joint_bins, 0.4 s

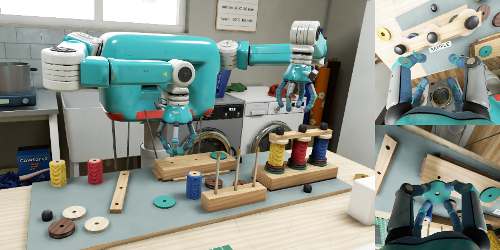R joints 81 32 -74 112 85 -89 29, 353 -51 111, -1 0 -100, 41 91 -1, 40, tips 0 -26 122, 28 0 122, 0 28 122, -28 0 122. L joints 71 71 -49 111 -82 103 -7, 421 306 232, 0 0 -100, 45 -89 0, 61, tips 0 37 123, 37 0 123, 0 -37 123, -37 0 123. Torso joints 484. Base. Camera 1123 -358 422, -88 39 -28, 39 92 5

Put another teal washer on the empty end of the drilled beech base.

126 128 126 131 125 129 130 52 128 128 128 128 128 128 128 128 128 128 128 128 128 128 128 128 128 128 128 124 128 128 128 128 128 128 128 128 128 128 128 128 128 128 128 128
